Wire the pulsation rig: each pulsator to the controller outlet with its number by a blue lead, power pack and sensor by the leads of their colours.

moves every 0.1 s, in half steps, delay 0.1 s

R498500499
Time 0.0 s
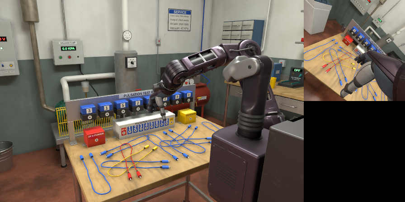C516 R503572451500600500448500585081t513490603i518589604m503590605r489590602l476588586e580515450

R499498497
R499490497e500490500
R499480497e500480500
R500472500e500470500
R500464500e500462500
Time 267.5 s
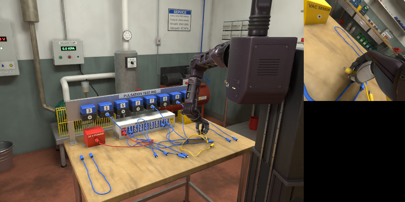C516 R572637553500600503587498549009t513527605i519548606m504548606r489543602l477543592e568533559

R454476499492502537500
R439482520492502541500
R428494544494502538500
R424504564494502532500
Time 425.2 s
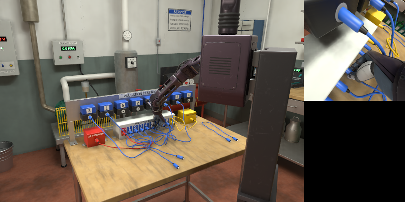C516 R503636570457590499575537555007t515527606i518547607m502545606r490540602l477540591e551541546

R502498496
R500498497
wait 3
Rt504544475
Rt503539480i497477490m502488494r500498498l499502501
Rt500521492i499494497m501499497r500505500l498510502
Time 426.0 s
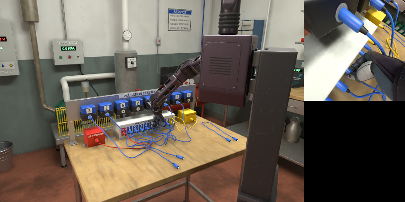C516 R503636570457590499575537554007t514527606i518547607m502545606r490540602l477540591e551541545

Rt498499498i500507499m502511499r499513501l499519501
Rt498492499i500512499m503513499r499517501l500520500
Rt498490499i500513498m502512499r500511500l501512499
Ri499508499m501506500r501509499l502505499
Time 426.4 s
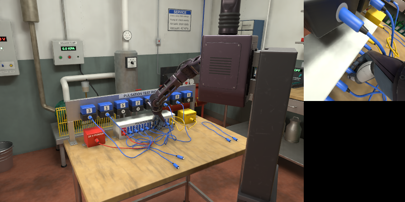C516 R503636570457590499575537554024t513521604i518558606m503558605r489556603l476561592e551541545

Rt500497500i499502499l501501499
Rr500503500
R502498496t500501500i500498500
R507496493
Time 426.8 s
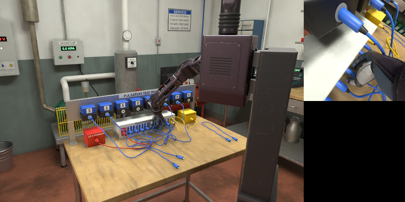C516 R503636570457590499575537554029t512518604i517560605m503560605r490560602l477562592e551541546

R513488488
R517478483
R524464472
R533450461
